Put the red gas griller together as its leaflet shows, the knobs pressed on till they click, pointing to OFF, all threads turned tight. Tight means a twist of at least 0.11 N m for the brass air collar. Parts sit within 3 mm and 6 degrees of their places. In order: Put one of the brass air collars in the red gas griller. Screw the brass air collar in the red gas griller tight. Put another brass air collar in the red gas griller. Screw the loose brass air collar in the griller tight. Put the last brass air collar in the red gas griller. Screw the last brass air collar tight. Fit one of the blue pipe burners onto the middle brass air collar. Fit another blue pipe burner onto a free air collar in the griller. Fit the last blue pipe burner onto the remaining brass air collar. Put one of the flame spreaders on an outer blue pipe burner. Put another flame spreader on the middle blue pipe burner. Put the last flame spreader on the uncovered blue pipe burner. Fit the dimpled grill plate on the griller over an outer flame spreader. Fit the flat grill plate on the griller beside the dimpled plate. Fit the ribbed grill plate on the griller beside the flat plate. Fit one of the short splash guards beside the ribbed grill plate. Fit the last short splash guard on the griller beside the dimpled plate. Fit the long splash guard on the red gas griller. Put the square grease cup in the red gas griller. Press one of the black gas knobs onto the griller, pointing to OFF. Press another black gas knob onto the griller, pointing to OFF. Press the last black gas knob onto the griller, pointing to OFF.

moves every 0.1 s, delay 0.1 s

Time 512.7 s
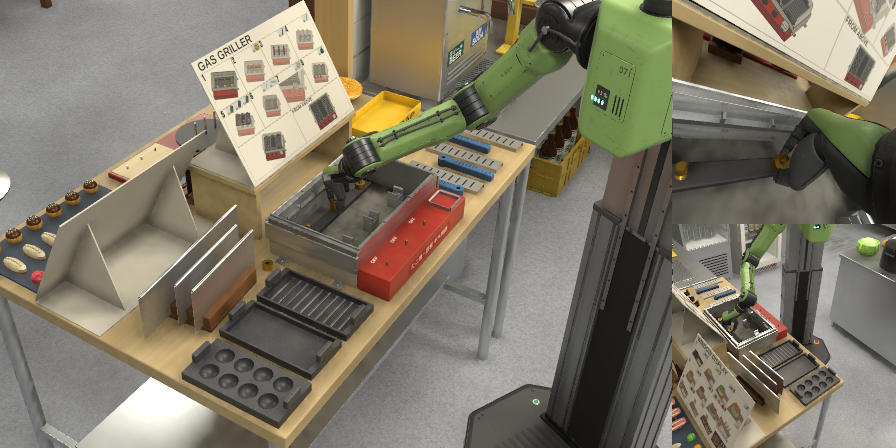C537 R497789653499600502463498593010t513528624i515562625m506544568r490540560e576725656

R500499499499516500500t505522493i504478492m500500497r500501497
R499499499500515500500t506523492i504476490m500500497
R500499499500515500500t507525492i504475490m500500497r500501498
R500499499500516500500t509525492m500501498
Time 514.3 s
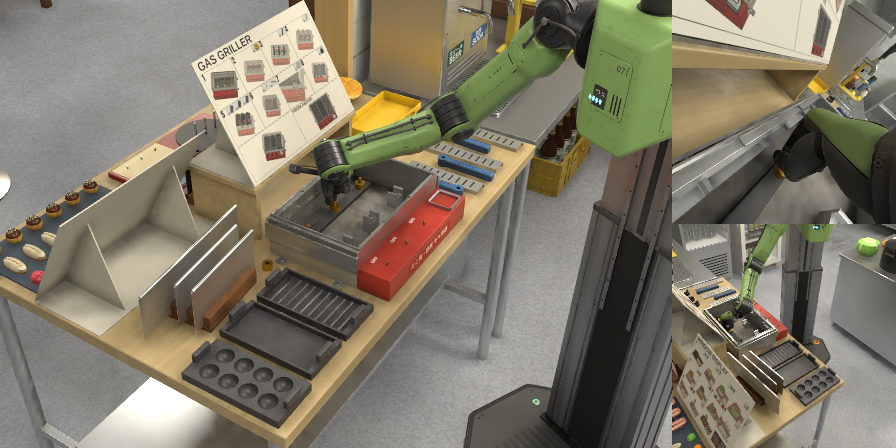C537 R496789654500600502519498598000t526550617i516555623m507545563r490542557e563724643

Rt488470508i498517502m500499508r500500507
Rt487465508r500499505
Rt484461507i499504500m500499504r500499503
R504500491t482457506m500500502r500499502
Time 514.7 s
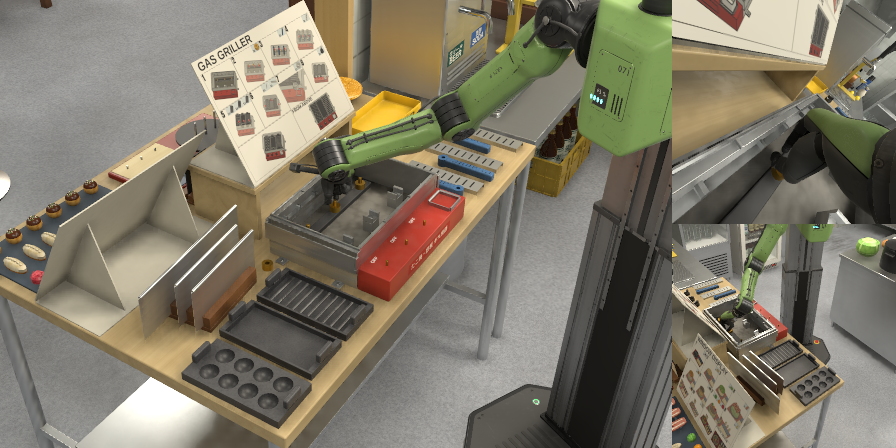C537 R497789655500600503520497598000t528544618i515572625m507543573r490541565e563724643

Rt480456504
Rt491492499
R500500502t502512500
Rt505517501
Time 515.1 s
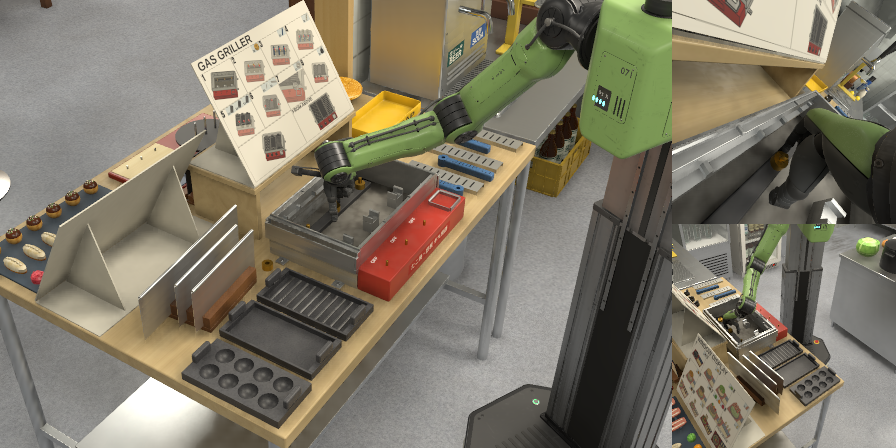C537 R498789652500600502518498598040t509503624i515572625m507543574r490540566e563725643

Rt505512500
Rt503507500
Rt503505500
Rt501502500
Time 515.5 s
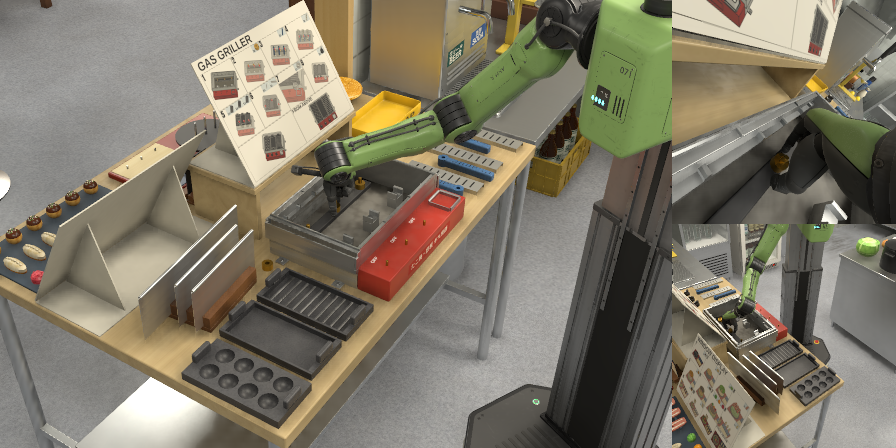C537 R498789652500600502518498598022t514521624i515573625m507543574r490540566e563725643

R500498501t500498500i500502500
R499486499501499500500
R497472496502497499500
R494461492501493498500
